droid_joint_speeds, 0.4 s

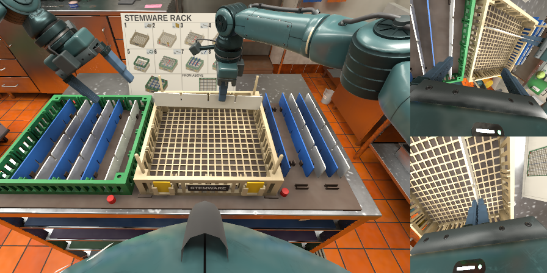R joints 95 5 -105 46 106 -81 -50, 603 -52 134, 0 4 -100, 100 -1 0, 2. L joints 106 51 -106 81 128 -74 24, 525 230 219, 0 -50 -86, 0 -86 50, 110. Torso joints 468. Base. Head 0 48. Camera 108 0 504, 67 0 -74, 0 -100 0

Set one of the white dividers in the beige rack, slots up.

[-0.02, -0.03, -0.03, -0.03, -0.04, -0.01, 0.02, 1.00, 0.00, 0.00, 0.00, 0.00, 0.00, 0.00, 0.00, 0.00, -0.001, 0.000, 0.000, 0.000, 0.00, 0.00]
